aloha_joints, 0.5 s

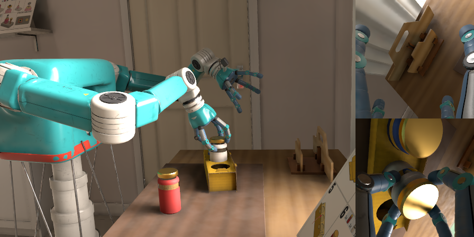R joints 73 28 -58 96 -126 83 -86, 532 -18 121, 42 22 -88, 88 -34 33, 49, tips 0 -32 123, 30 0 122, 0 30 122, -32 0 123. L joints 63 45 -36 103 -134 70 -56, 623 151 245, 74 -33 -58, -41 -91 -1, 126, tips 0 72 123, 72 0 123, 0 -73 123, -68 0 126. Torso joints 366. Base. Camera 659 -994 364, -24 96 -16, 97 23 -7
[1.093, 0.784, -0.632, 1.802, -2.340, 1.225, -0.969, 1.00, 0.000, 0.072, 0.123, 0.072, 0.000, 0.123, 0.000, -0.073, 0.123, -0.068, 0.000, 0.126, 1.282, 0.497, -1.017, 1.678, -2.196, 1.443, -1.499, 0.38, 0.000, -0.032, 0.123, 0.030, 0.000, 0.122, 0.000, 0.030, 0.122, -0.032, 0.000, 0.123, 0.366, 0.000, 0.000, 0.000]

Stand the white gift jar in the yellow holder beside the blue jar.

[1.091, 0.784, -0.632, 1.801, -2.341, 1.224, -0.970, 1.00, 0.000, 0.073, 0.123, 0.072, 0.000, 0.123, 0.000, -0.073, 0.123, -0.073, 0.000, 0.123, 1.236, 0.480, -1.032, 1.665, -2.245, 1.415, -1.506, 0.27, 0.000, -0.017, 0.118, 0.011, -0.003, 0.115, -0.002, 0.011, 0.115, -0.010, -0.003, 0.115, 0.367, 0.000, 0.000, 0.000]
